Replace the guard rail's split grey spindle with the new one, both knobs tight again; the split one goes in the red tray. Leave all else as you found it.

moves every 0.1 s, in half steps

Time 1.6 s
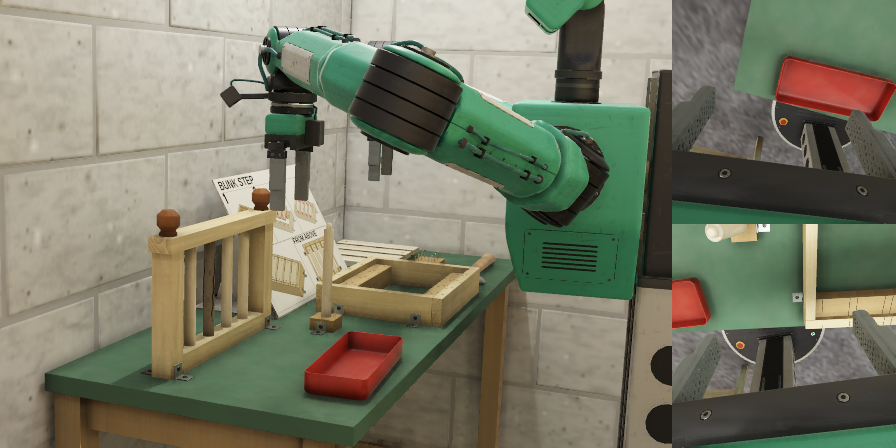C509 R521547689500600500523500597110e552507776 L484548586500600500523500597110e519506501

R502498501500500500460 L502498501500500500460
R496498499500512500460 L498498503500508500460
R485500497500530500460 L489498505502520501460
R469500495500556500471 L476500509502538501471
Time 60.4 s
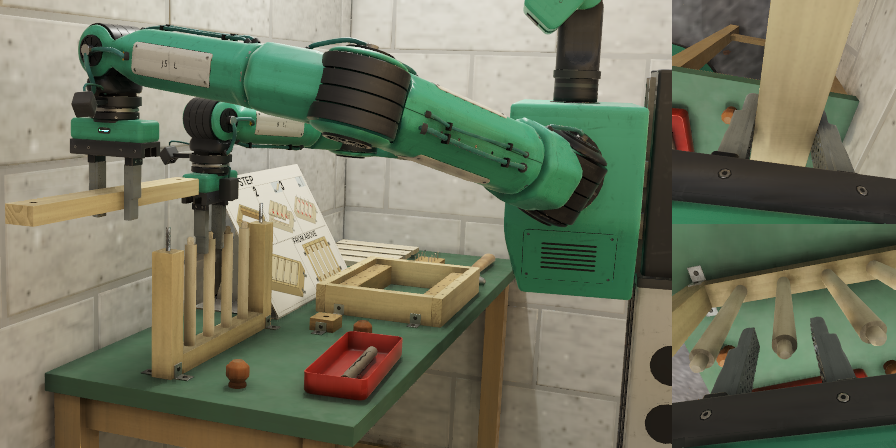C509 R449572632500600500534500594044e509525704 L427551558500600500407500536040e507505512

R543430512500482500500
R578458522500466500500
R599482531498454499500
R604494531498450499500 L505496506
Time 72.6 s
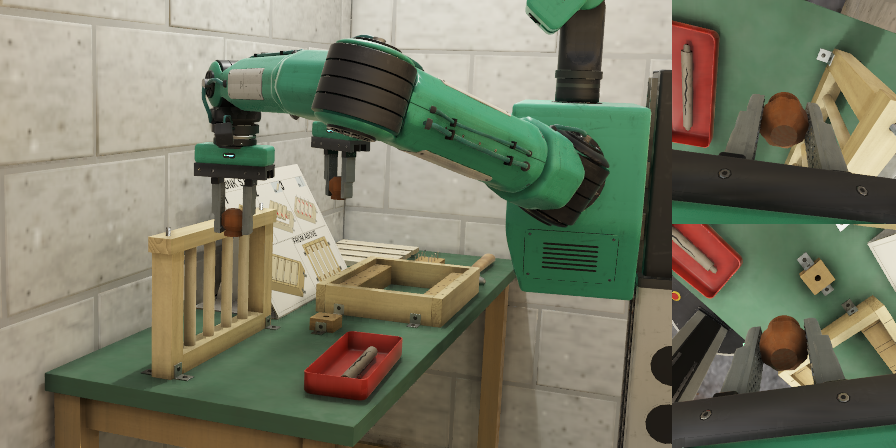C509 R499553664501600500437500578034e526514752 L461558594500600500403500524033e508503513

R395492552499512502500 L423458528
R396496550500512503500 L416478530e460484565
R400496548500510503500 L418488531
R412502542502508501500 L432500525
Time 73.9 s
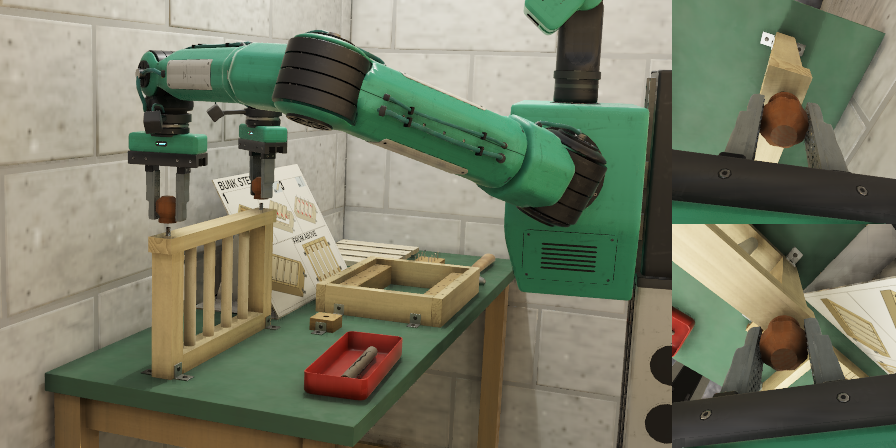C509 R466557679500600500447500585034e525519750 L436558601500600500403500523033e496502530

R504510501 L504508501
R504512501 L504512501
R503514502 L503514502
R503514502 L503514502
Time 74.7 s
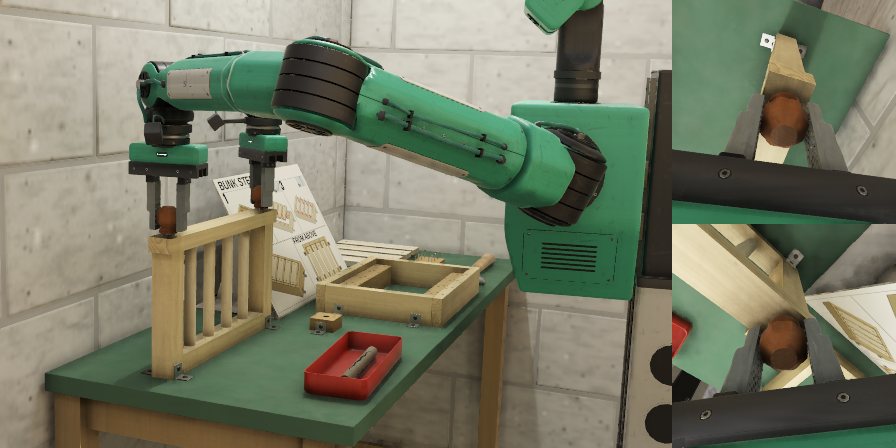C509 R466561679500600500448500586034e524521751 L437562602500600500403500524033e496504530

R504504501500560500500 L502504501500554500500
R504504501500590500500 L502504501500582500500
R504504501500608500500e501490498 L502504501499600502500e495510504
R504504501500620500500 L502504501499610502500
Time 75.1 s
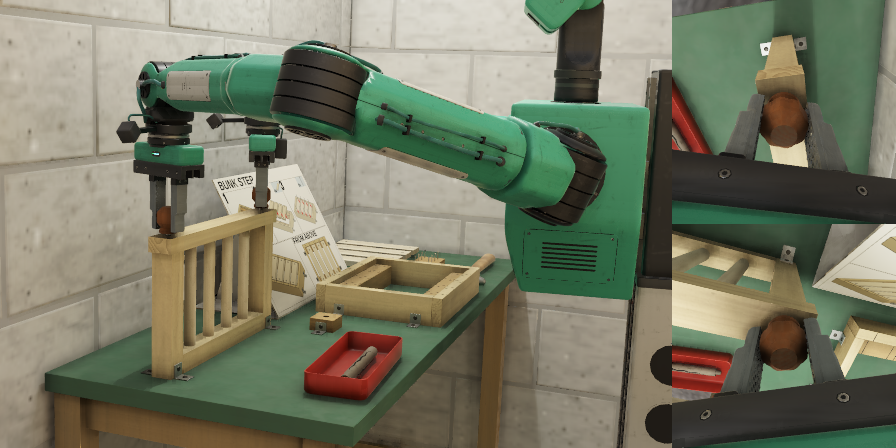C509 R466561679500600500503500600034e525519751 L436562602500600500429500570033e495505530

R504504501500624500500 L503504502500612500500
R504502501500622500500 L504502501500610500500e494516501
R504502501500622500500 L504502501500612500500
R504502501500622500500 L504502501500612500500
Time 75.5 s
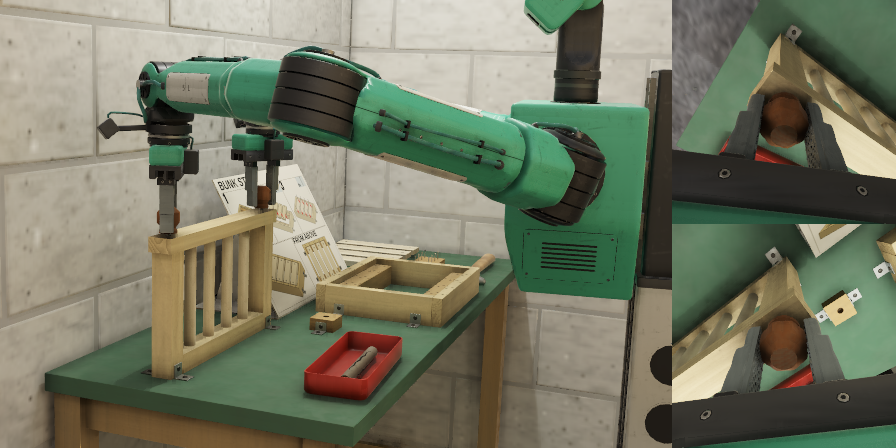C509 R466561679500600500580500560034e525517751 L436562602500600500501500600033e495508529

R504502501501622498500 L503502500500612500500e495512504
R504502501501622498500 L503502500500612500500
R504502501500624500500e503486500 L503502500499612502500
R504502501500624500500 L503502500499612502500
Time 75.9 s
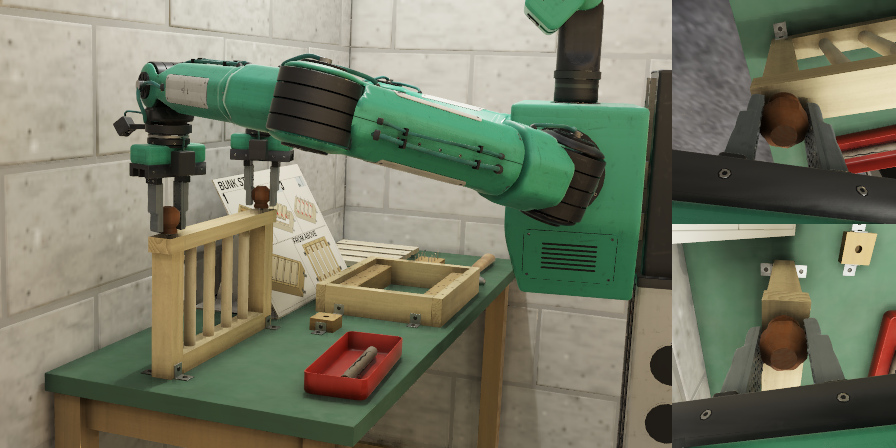C509 R466561679500600500597500477034e526514751 L436562602500600500573500568033e494510529

R506502502501622498500 L503502500500610500500e495512504
R506502502501622498500 L503502500500610500500
R506502502501622498500 L503502500499612502500e495512504
R504502501501622498500 L503502500499612502500
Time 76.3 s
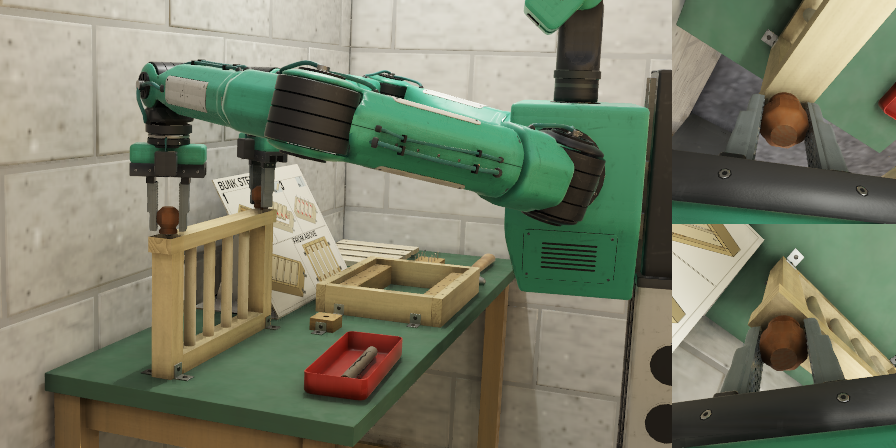C509 R466561679500600500545500411034e526511751 L437562602500600500600500496033e494512529

R504502501500622500500 L503502500500612500500e495512504
R504502501500622500500 L503502500500612500500
R506502502501622498500e502480494 L503502500499612502500e498508503
R504502501501622498500 L503502500500610503500
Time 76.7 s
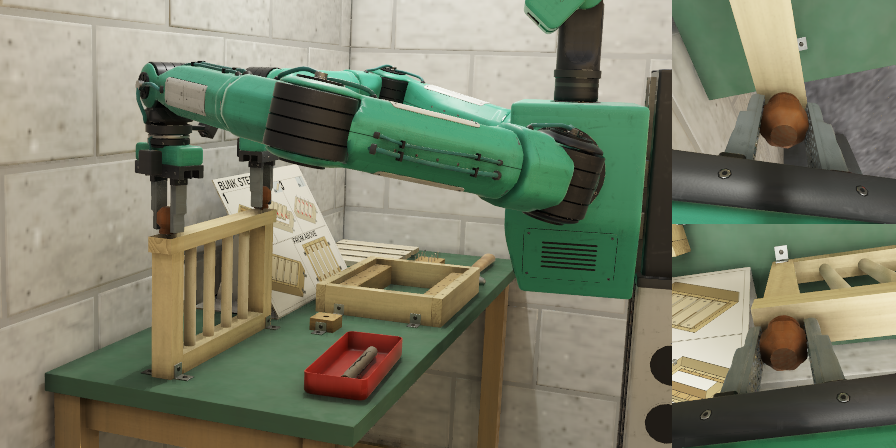C509 R466561679500600500460500408034e527508750 L437562602500600500567500425033e494514529

R504502501501624498500 L503502500502612501500
R504502501500622500500 L503502500500612500500e496508505
R504500501500620500500 L502502501500608500500
R504500501501602498500 L502502501500592500500
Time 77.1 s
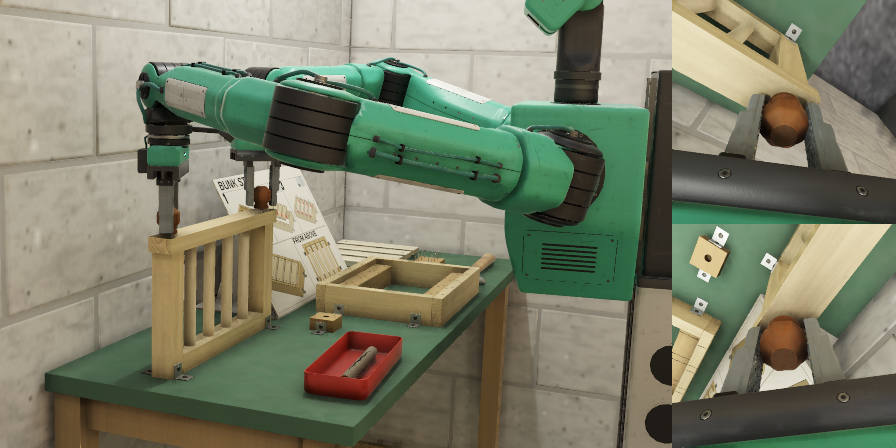C509 R466561679500600500404499472034e528504749 L437562602501600500494500400033e493515529

R504500501501580498500 L502502501502574501500
R504500501500546500500 L502502501502542501500
R504500501500518500500 L502500501500516500500
L502500501500504500500
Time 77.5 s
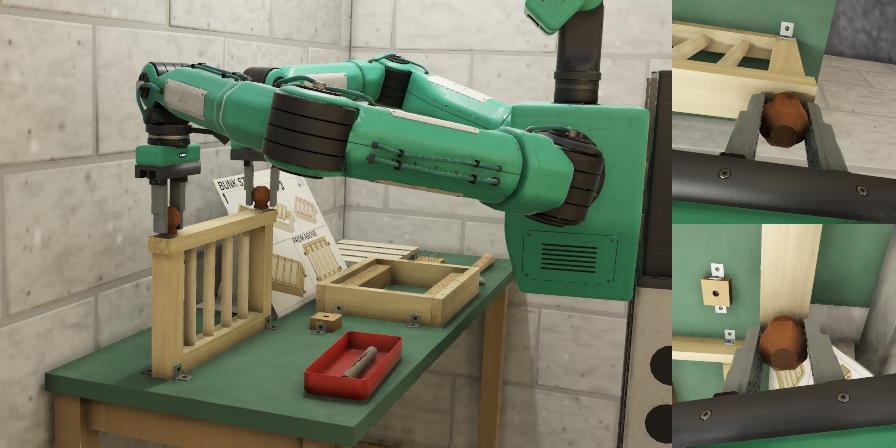C509 R466561679500600500400500510034e528502749 L437562602500600500461500408033e493517529

hold
hold
R504500501500500500523 L502502501500500500523
hold
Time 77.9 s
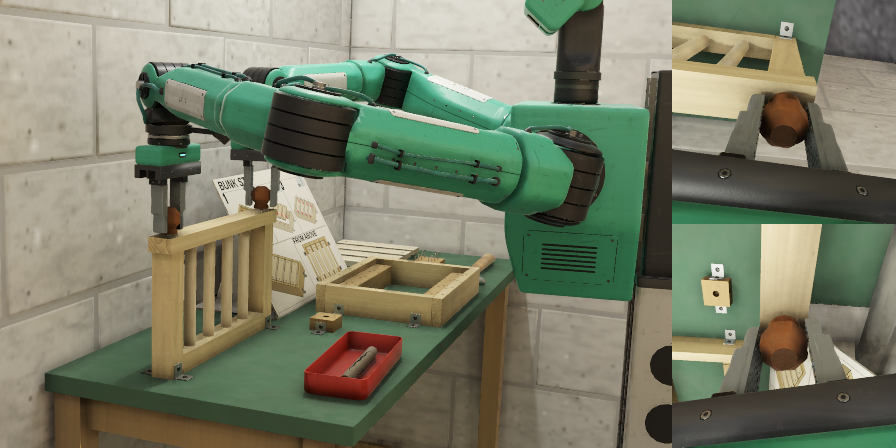C509 R466561679500600500401500510046e528502749 L437562602500600500460500408034e493517529

hold
hold
R504498501500496500500 L504496501500494500500e499496502
R504498501500470500500 L504496501500470500500e499490504
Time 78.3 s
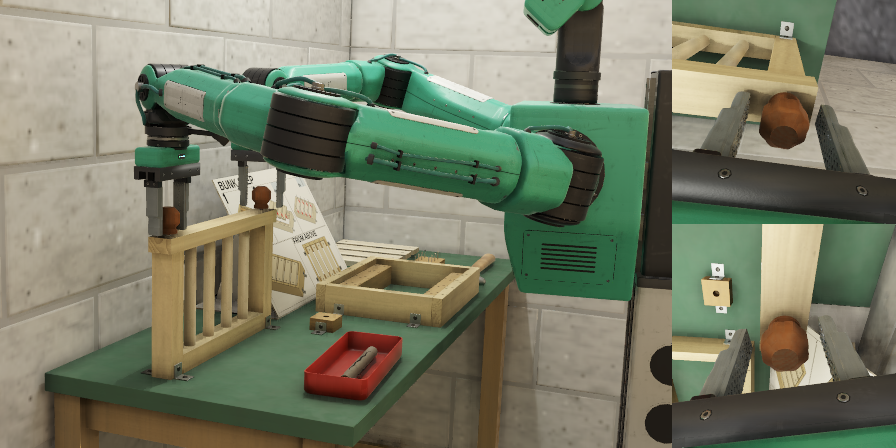C509 R466561679500600500400500509057e528502749 L436562602501600500461500408056e493517529

R502500501500440500500 L503498500500440500500
R502500501500408500500 L502498501500408500500
R502496501500388500500 L502496501500388500500e499492504
R503498502500378500500 L503498502500378500500
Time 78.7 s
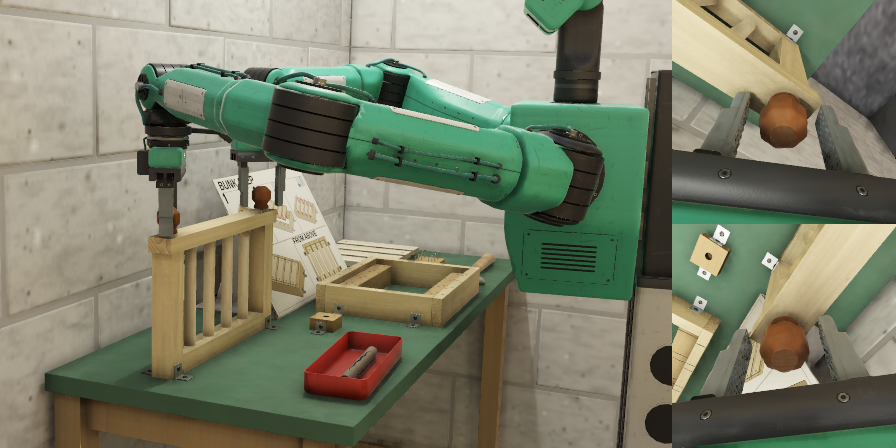C509 R466561679500600500408500461057e528505750 L436562602501600500510500400056e493515528

R504498501500376500500e494518501 L504496501500376500500
R504500501500376500500 L502498501500376500500
R503500500500376500500 L502498501500376500500e498492506
R502500501498376499500 L502498501500378500500
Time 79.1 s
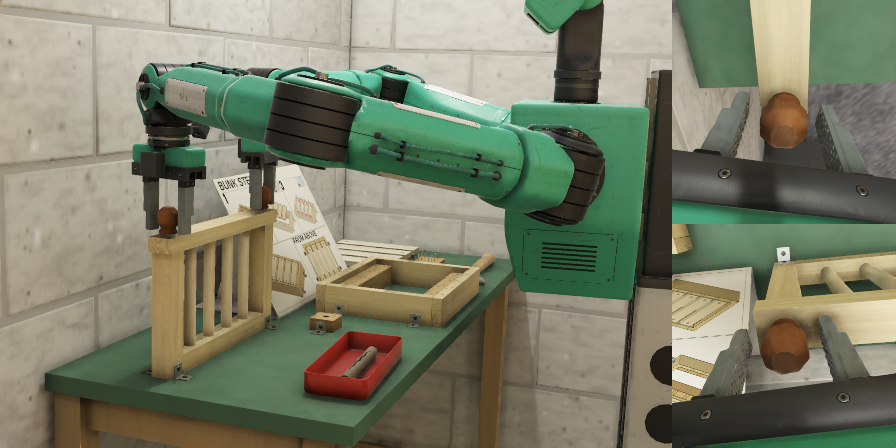C509 R466562679500600500484500401057e527509750 L436562602500600500589500455056e494513528

R502498501500376500500 L503496502500376500500e500486507
R503498502500378500500 L504498501501376498500
R503498500500376500500 L503498500501376498500e498492506
R502500501498376499500 L502498501500376500500
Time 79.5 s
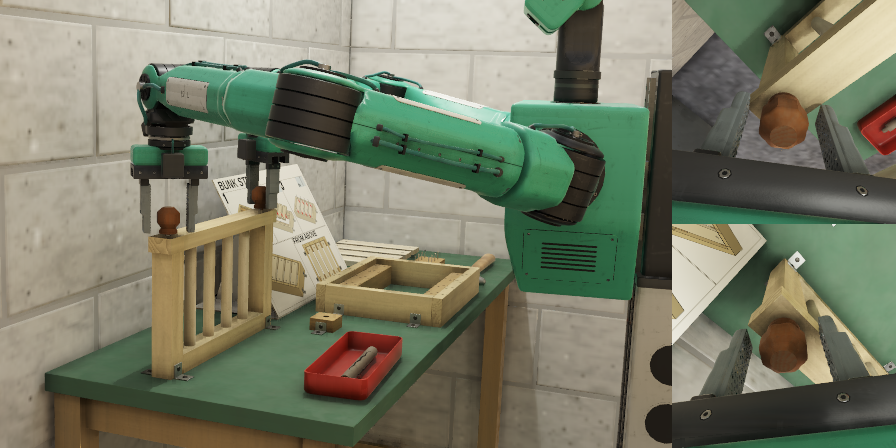C509 R466561679500600501568500427057e526513751 L437562601500600501591500542056e494511528

R503500500498376499500 L502498501498376499500e498488509
R503498502500376500500 L503498502501376498500
R503498502499376502500 L503496502500376500500e500488507
R503498500498376499500 L503498500500376500500
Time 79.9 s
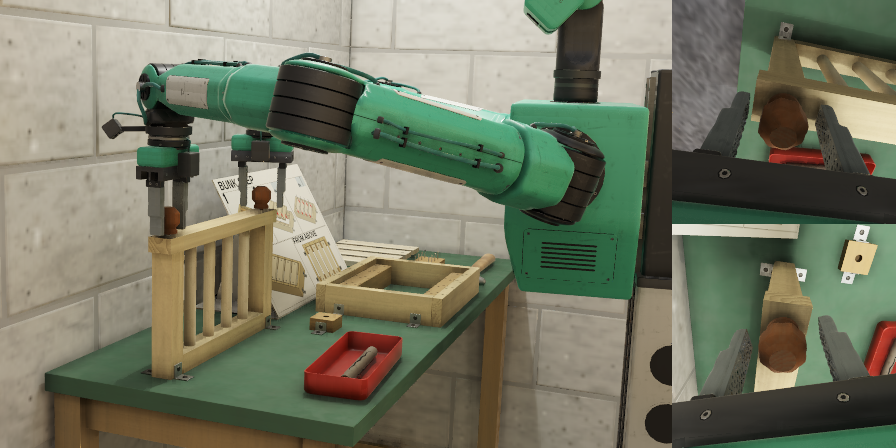C509 R466562679500600500600500508057e525516751 L437562602500600500523500597056e495509529

R502498501500378500500 L503496500500378500500e500488507
R502498501500376500500 L503498500501376498500
R503500502500376500500e497508498 L502498501500376500500e501484508
R504500501500376500500 L503498502500376500500
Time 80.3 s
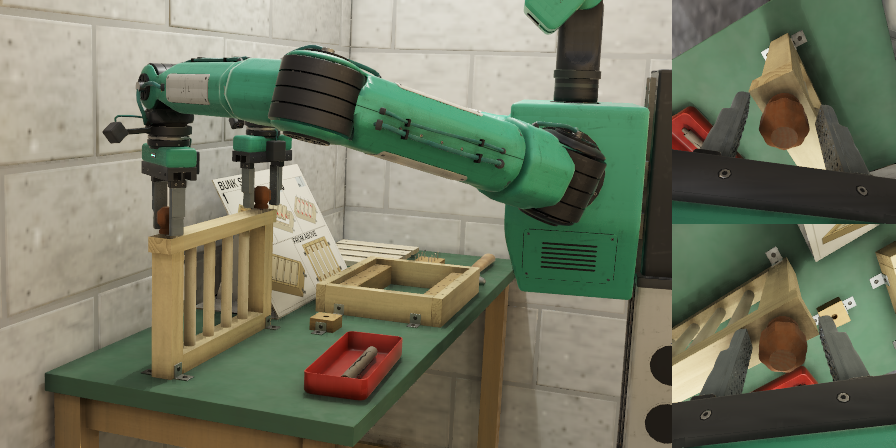C509 R466562679500600500556500583057e525518751 L436562601500600500438500578056e495506529

R503498500500376500500 L503496502500376500500e501484508
R502498501500374500500 L504498501500374500500
R502498501498380499500 L502498501500380500500e501486508
R503498502500396500500 L502498501500396500500
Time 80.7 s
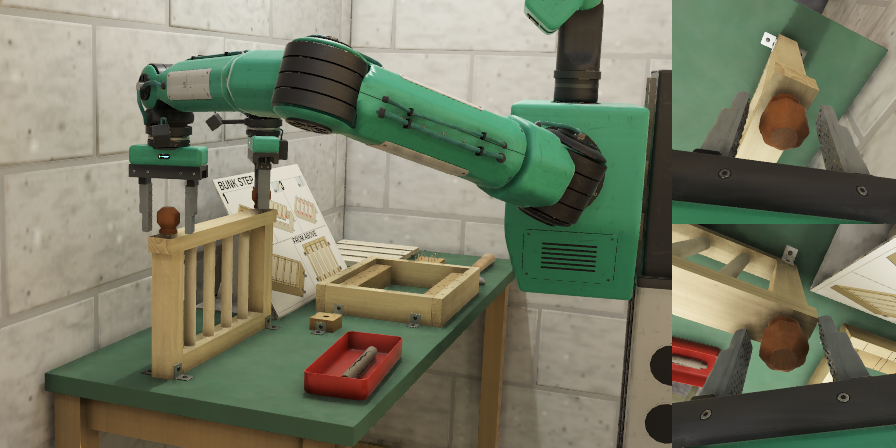C509 R466562679500600500470500596057e525520751 L437562601500600500400500501056e496503530

R504498501500420500460 L502496501500420500460
R503498500500454500460 L504498501500454500460
R502498501500482500460 L504498501500482500460
R502498501 L503498500500498500466
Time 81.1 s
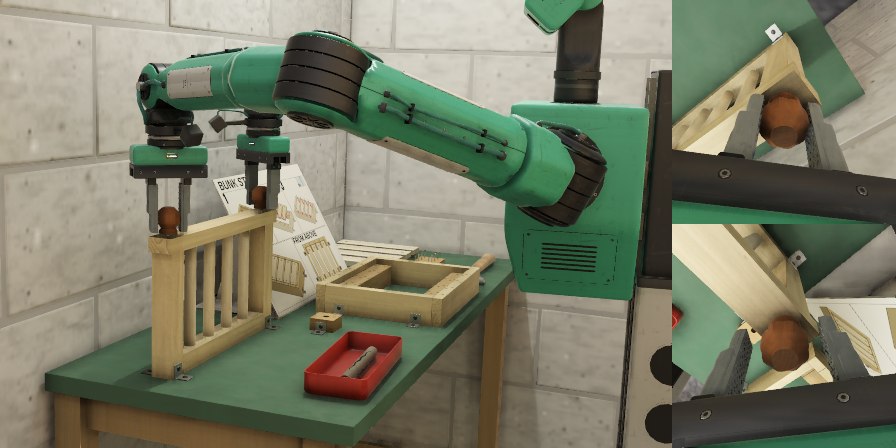C509 R466562679500600500437500577057e524521751 L437562602501600500407500463034e496502531

hold
hold
R503498500500500500460
R503498500500500500490
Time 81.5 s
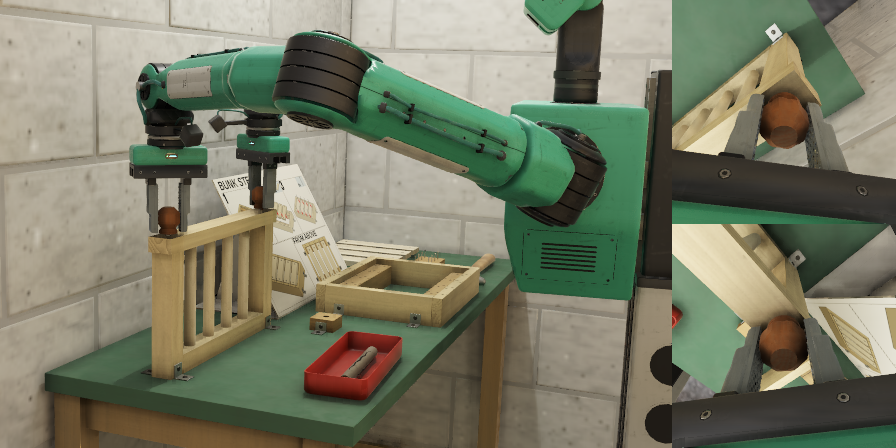C509 R466562679500600500437500577033e524521751 L437562602501600500407500463034e496502530

R503498500500506500490 L503498500500506500500
R503498500500530500490 L503498500500530500500e496500505
R503498500500560500500 L503498500500560503500
R503498500500592500500 L502498501500592503500
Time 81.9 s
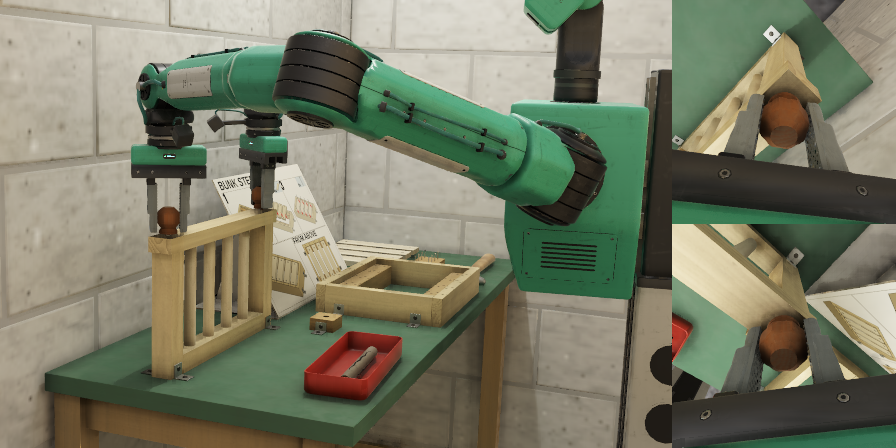C509 R466562679500600500455500589033e524521751 L437562602500600500401500484034e496502530

R503498500502614501500 L503498500500614500500e493516502
R503498502502622501500 L503498500500622500500
R503498502500622500500e501486498 L503498500499622502500
R503498502500624500500 L503498500499624502500
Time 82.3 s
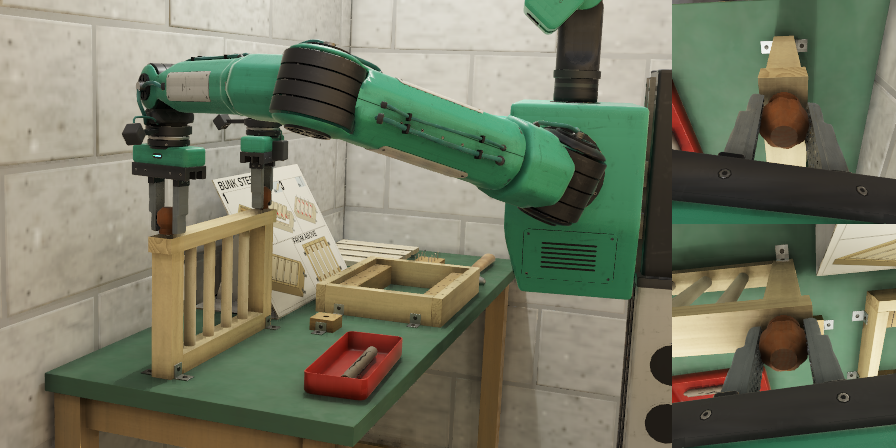C509 R466562679500600500537500593033e525519751 L437562602500600500423500564034e495505529

R503498502502624501500 L503498500502624501500e493516502
R503498502502626501500 L502498501502626501500
R503498502500624500500 L503498500502624501500e495510504
R503498502501626498500 L502498501502624501500
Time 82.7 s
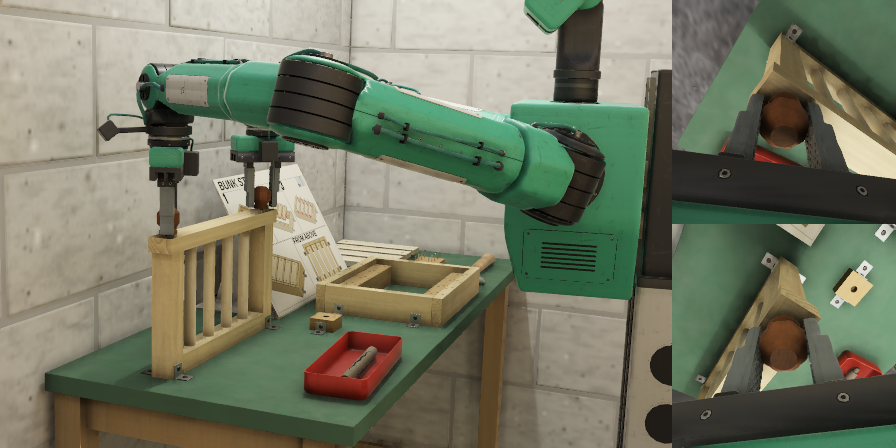C509 R466562679500600500596500528033e525516751 L437562602500600500503500600034e495508529

R505498504500624500500 L502498501502624501500
R505498504500624500500 L502498501502624501500e495512504
R505498504501624498500e501482496 L502498501502624501500
R505498504501624498500 L502498501502624501500
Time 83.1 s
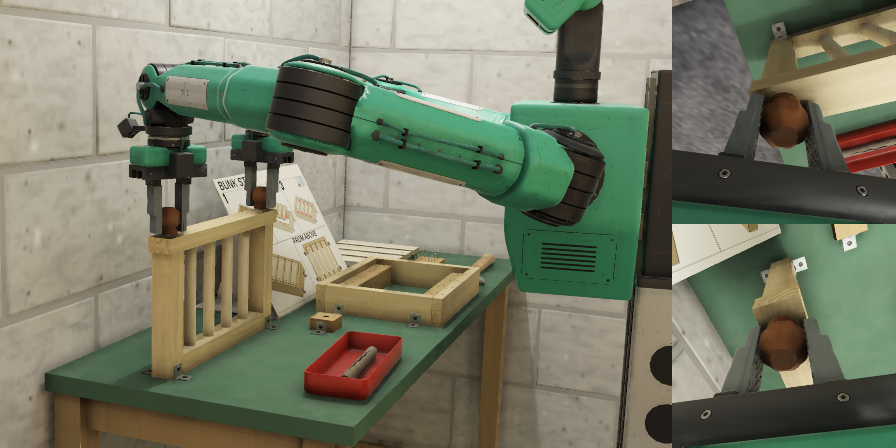C509 R466562679500600500582500443033e526514751 L437562602500600500579500561034e494510529

R506498502501626498500 L503498500500626500500
R506498502500624500500 L502498501499624502500e495514504
R506498502500624500500 L502498501499624502500
R506498502500626500500 L502498501499626502500e495508506
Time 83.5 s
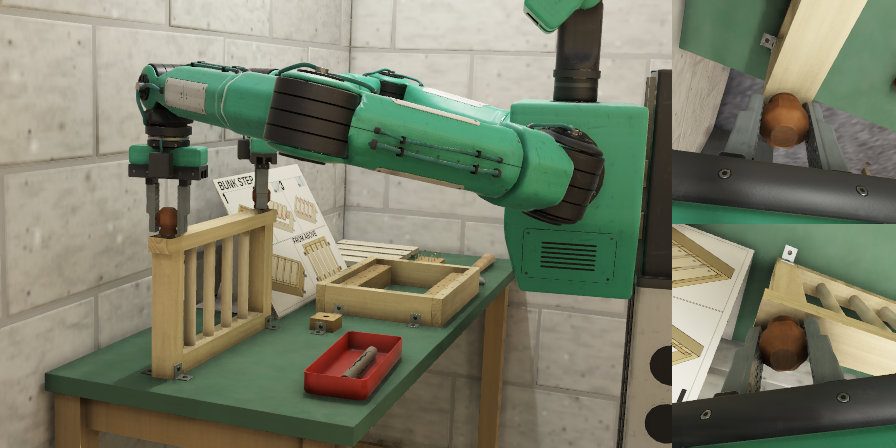C509 R466562679500600500505500400033e527510751 L437562602501600500597499475034e494513529

R506498502500624500500 L502498501502624501500
R506498502501624498500e502480494 L502498501502624501500
R504498501501622498500 L502498501500622503500
R504498501500622500500 L502498501500622503500e496506505
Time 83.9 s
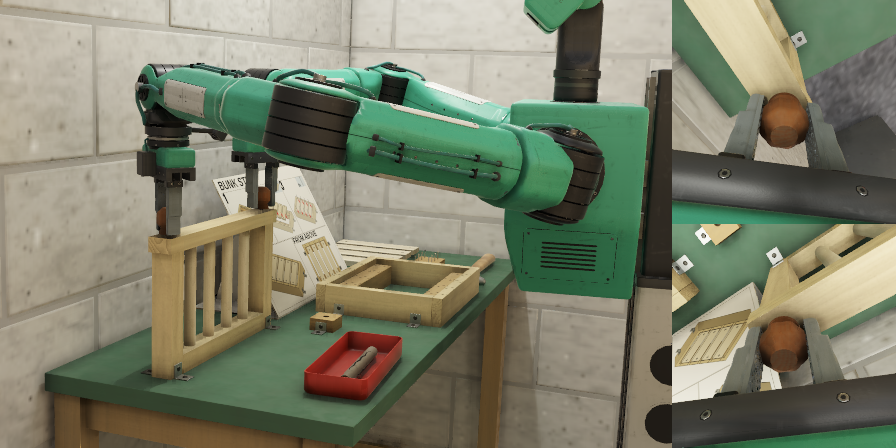C509 R466562679500600500425500433033e527506750 L437562602501600500541499409034e493515529

R504498501500622500500 L502498501500622503500
R504498501501604498500 L502498501502604501500
R504498501501580498500 L503498500502582501500
R504498501500546500500 L503498500502546501500
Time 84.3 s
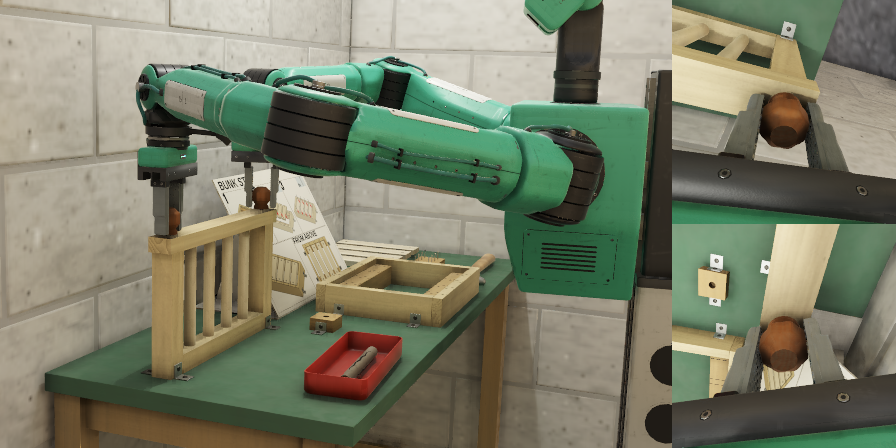C509 R466562679500600500400500503033e528503749 L436562602500600500467500406034e493517528

L503498500500516500500e499494504
R504498501501504498500e498498496
Re498496496
hold
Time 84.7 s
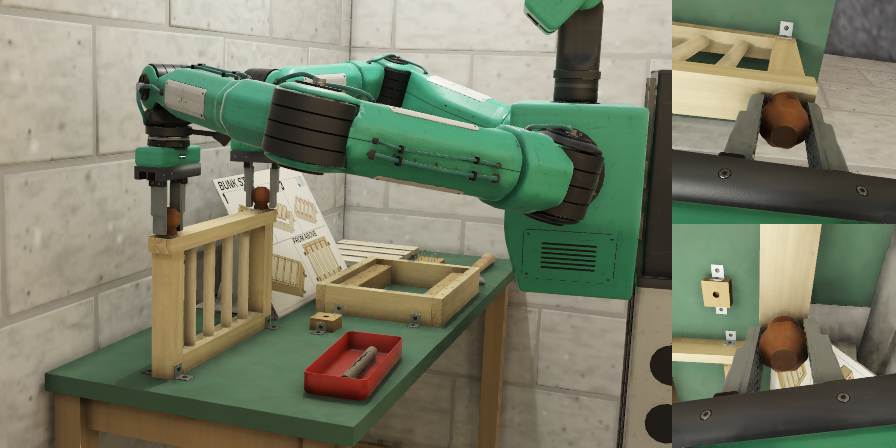C509 R466562679500600500401500511033e528502749 L436562602500600500460500408034e493515528

R504498501500498500523 L503498500500500500522
hold
hold
hold
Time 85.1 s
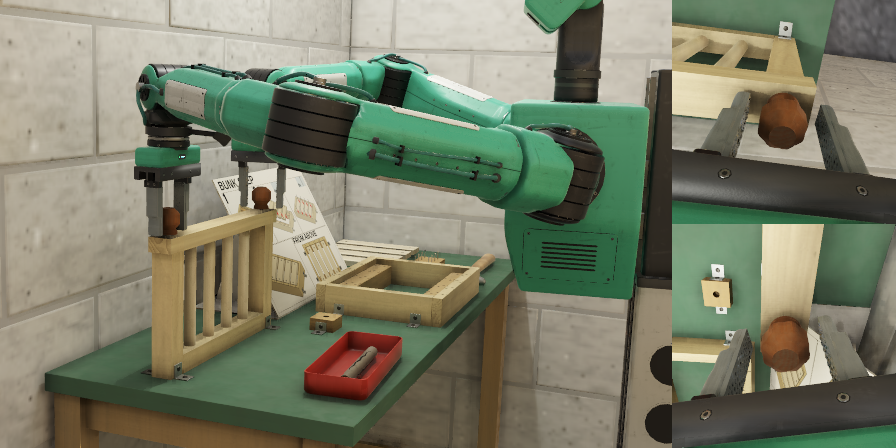C509 R466562679500600500401500510056e528502749 L437562601500600500460500409056e493515528

R502498501500496500500 L503498502500494500500
R503498502500470500500 L503498502500470500500
R503498502500438500500 L503498502500440500500
R503500502500408500500 L503498502500408500500
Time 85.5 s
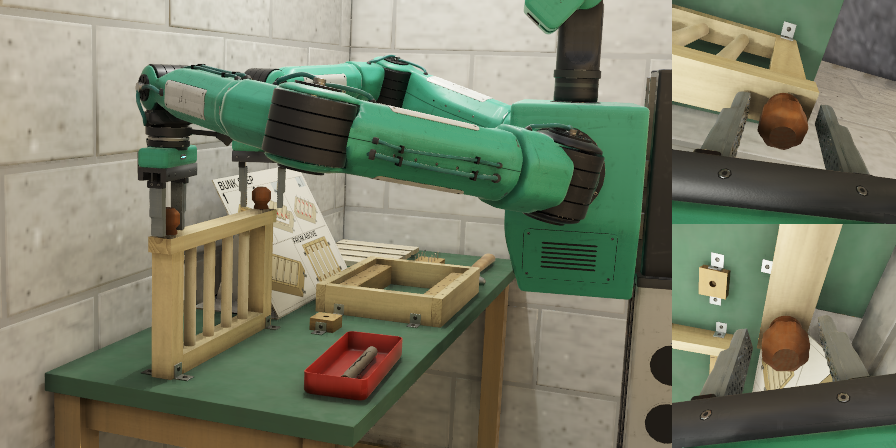C509 R466562679500600500401500488056e528503749 L437563601500600500480500402056e493516528

R502498501500388500500 L502498501500386500500e499496504
R503500500500378500500 L502498501500378500500
R503498500500376500500 L502496501500376500500e499492504
R503498502500374500500 L504496501500374500500
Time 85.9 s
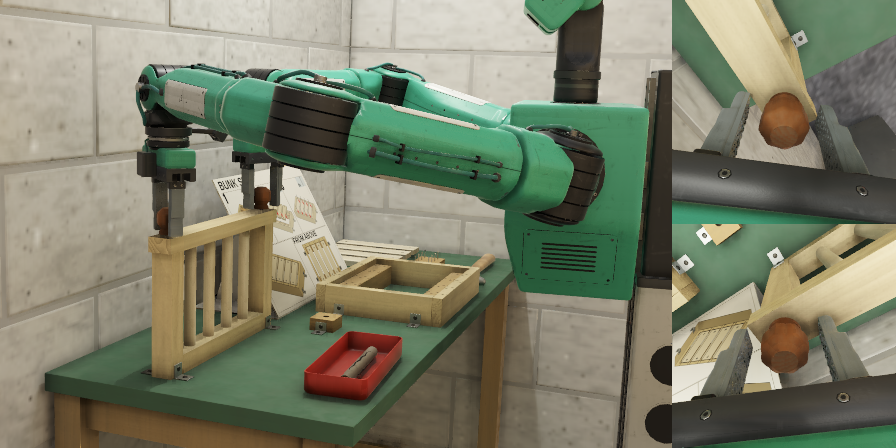C509 R466562679500600500443500418056e527508750 L436563602500600500560500420056e494514528

R503498502500374500500 L504498501500374500500e499492504
R502500501500376500500 L502498501500376500500
R503498500500376500500 L502498501500376500500e500488507
R503498500498376499500e497514500 L503496502501376498500
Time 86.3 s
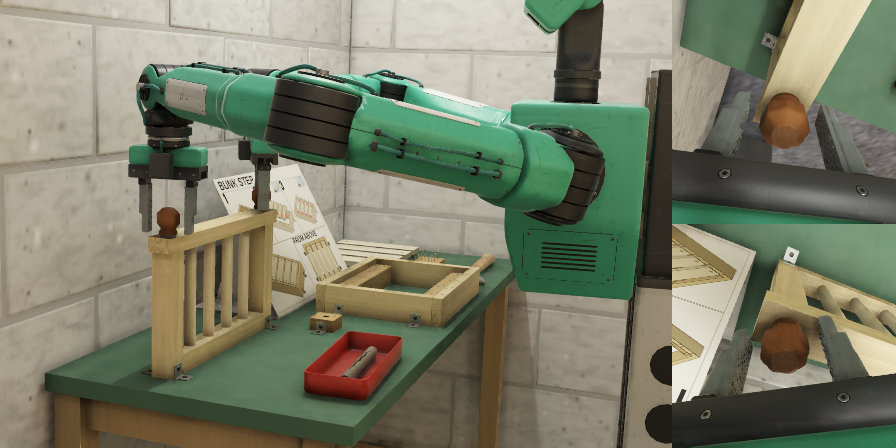C509 R466562679500600500529500404056e526512750 L436563602500600500600500498056e494512528

R503498502498376499500 L504496501501376498500
R503498502500376500500 L502496501500376500500
R502500501500376500500 L502500501500376500500e500488507
R503498500500374500500 L502498501500374500500
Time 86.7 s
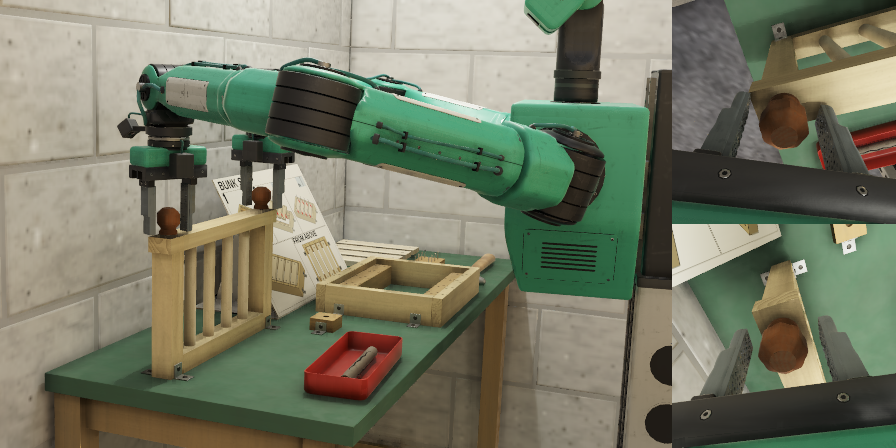C509 R466562679500600500593500463056e526514751 L436563602500600500564500577056e494510529

R503498500498376499500 L504496501500376500500
R503498500498376499500 L504498501500376500500e500488507
R502500501500376500500 L502498501501376498500
R503498502499374502500 L502498501501374498500
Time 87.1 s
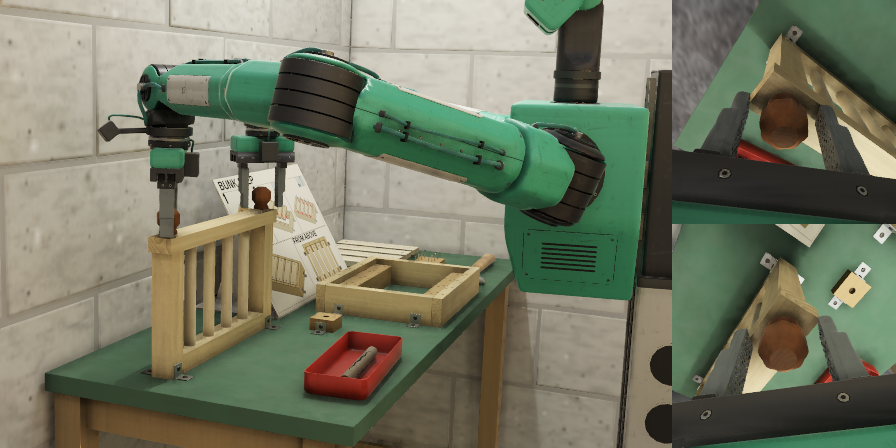C509 R466562679500600500586500551056e525518751 L436563602500600500478500598056e495507529

R503498502500378500500e498508499 L503498500500376500500e500488507
R503498502500378500500 L504498501500378500500
R503498500500376500500 L503496502500376500500e501482508
R503500500498374499500 L502498501500376500500
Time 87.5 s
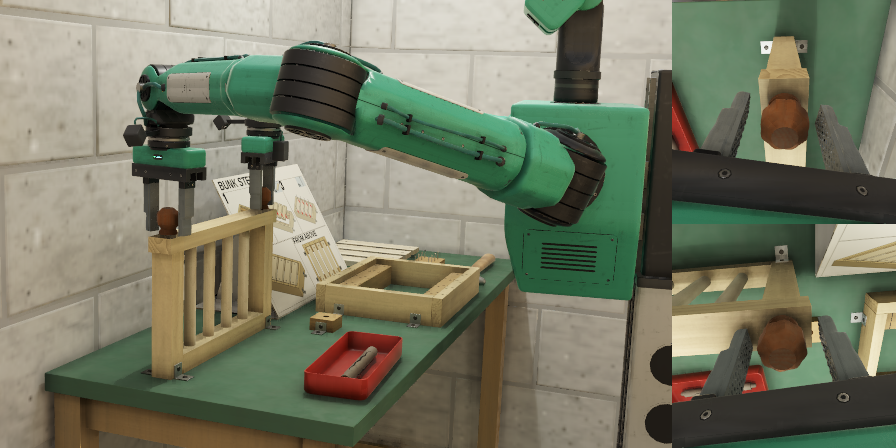C509 R466562679500600500514500599056e525519751 L437563601500600500410500543056e496504530

R502498501500380500500 L502496501500380500500
R503500502500396500500 L504498501500396500500e500490507
R503498500500420500460 L504498501500420500460
R503498500500454500460 L503496502500454500460
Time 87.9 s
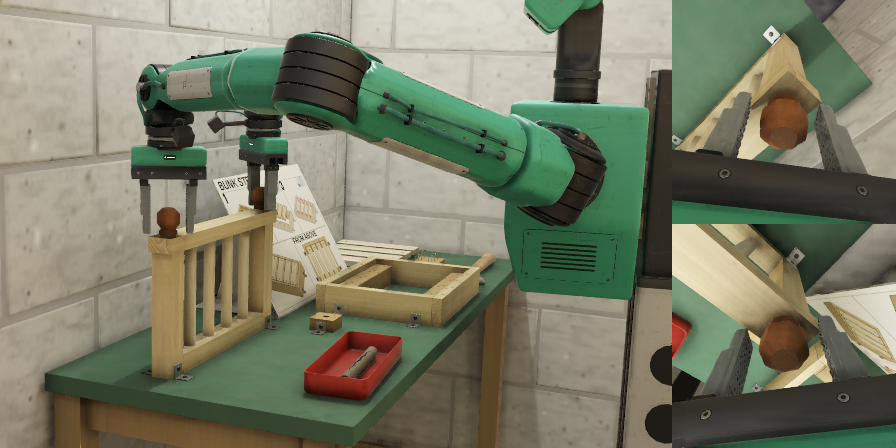C509 R466562679500600500443500582048e525521751 L437563602500600500405500470043e496502530

R502498501500484500460 L502498501500484500460
R504498501500498500490 L502498501500498500490
R504498501500506500490 L502498501500506500490
R504498501500530500490 L502498501500530503490
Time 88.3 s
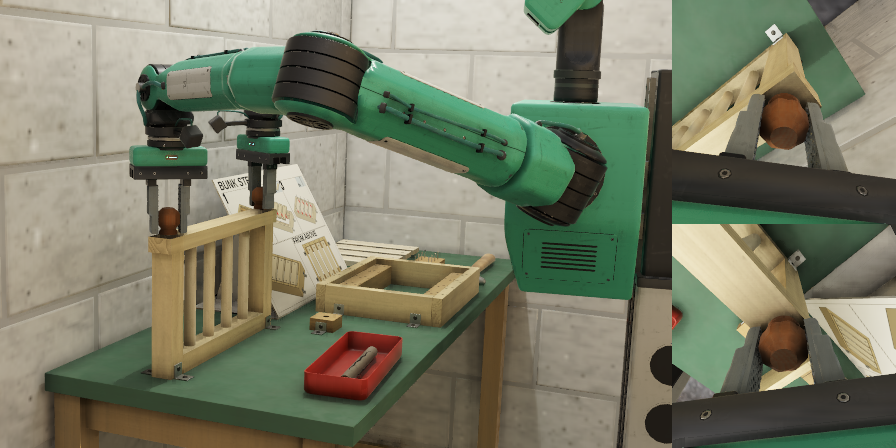C509 R466562679500600500438500578034e524522751 L437563602501600500407500464033e496502530

R504498501500560500500 L502498501502562501500e495508504
R503498500500592500500 L502498501500592500500
R504498501500614500500 L502498501499614502500
R504498501500624500500e500486497 L502498501500624503500e494516501
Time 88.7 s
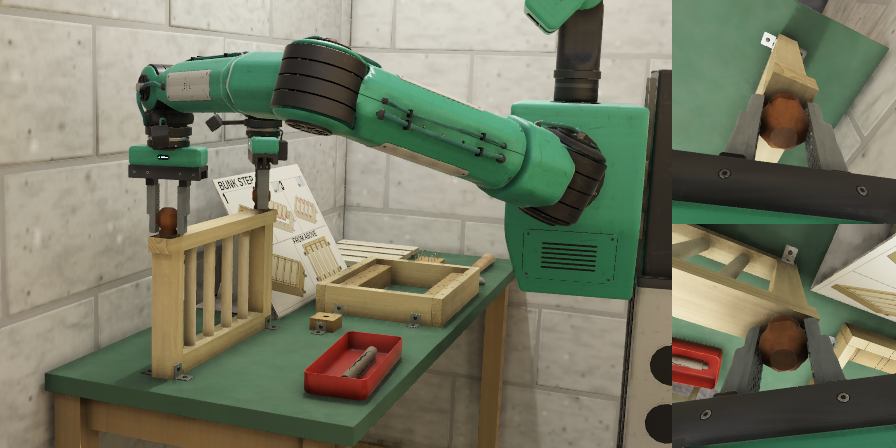C509 R466562679500600500493500600034e525521751 L437563602500600500403500524033e496504530

R503498502500624500500 L502498501502624501500
R503498502500626500500 L502498501500626503500e493514502
R503498502501626498500 L502498501500626503500
R503498502502624501500 L502498501502624501500e494516501
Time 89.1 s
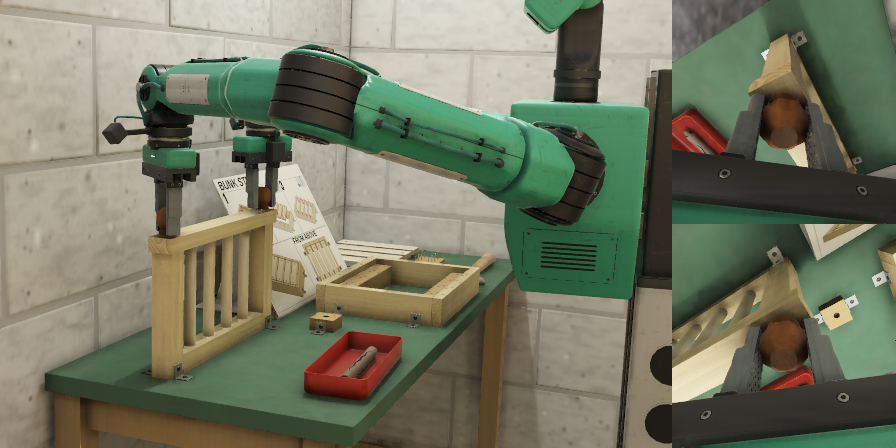C509 R466562679500600500574500567034e525518751 L436563602500600500459500591033e495507529

R503498502502624501500 L503498500500622500500
R503498502501626498500 L503498500502626501500e496512502
R505498504500624500500 L503498500502624501500
R505498504500624500500 L503498500500624500500
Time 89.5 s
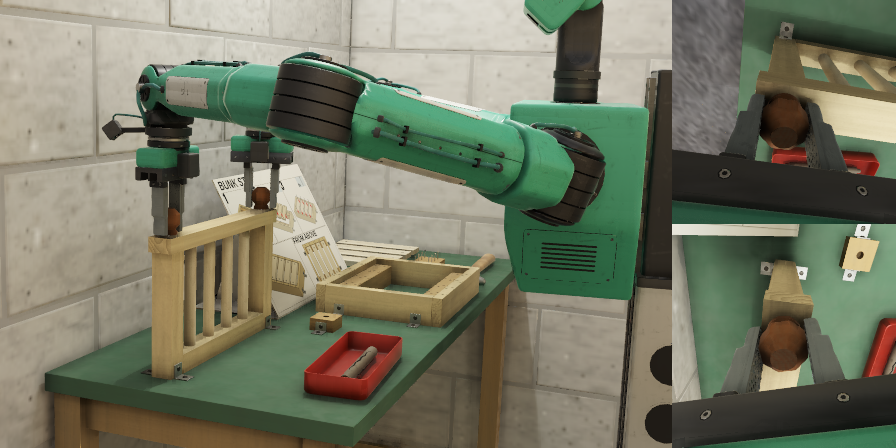C509 R466562679500600500599500484034e526516751 L436563602500600500546500589033e495509529

R505498504501624498500e502484497 L503498500500624500500e495510504
R505498504501626498500 L503498500502626501500
R506498502500626500500 L503498500502624501500
R506498502500624500500 L503498500499624502500e495512504
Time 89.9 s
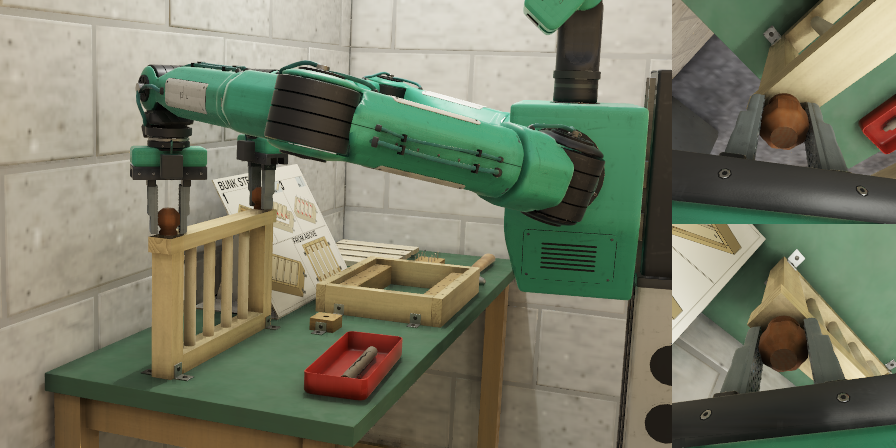C509 R466562679500600500549500413034e526512751 L437563602500600500598499520033e494512528

R506498502500624500500 L503498500499624502500
R506498502500624500500 L503498500499624502500e495512504
R506498502500624500500 L503498500500624503500
R506498502500624500500 L503498500500626503500e496506505
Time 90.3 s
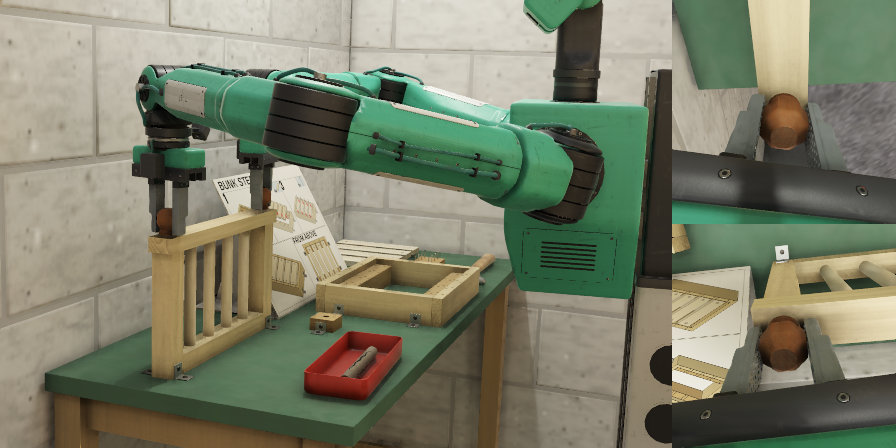C509 R466562679500600500473500404034e527509750 L437563602501600500583499445033e493514528

R506498502500626500500e502478491 L503498500500626503500
R504498501500624500500 L502498501500624503500
R506498499500622500500 L502498501502622501500
R504498501500604500500 L502498501502604501500e496506505
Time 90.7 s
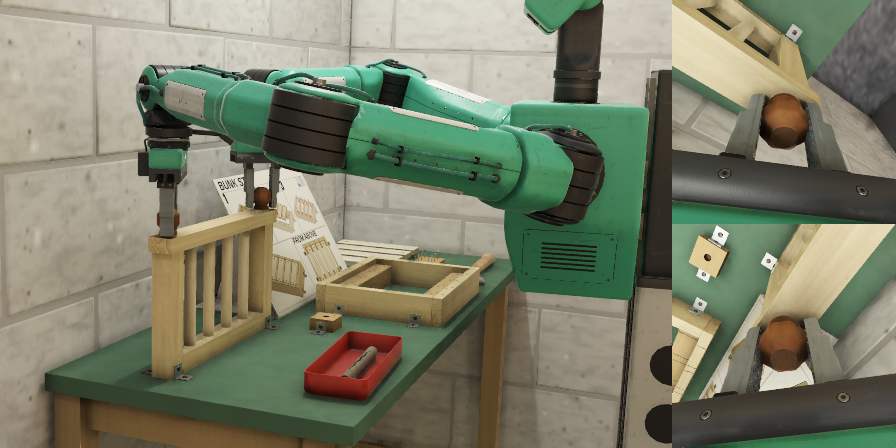C509 R466562679500600500404500472034e528505750 L437563602501600500497500400033e493516528

R504498501500580500500 L502498501502580501500
R504498501500546500500 L502498501502546501500
R504498501500518500500 L502498501502518501500
hold
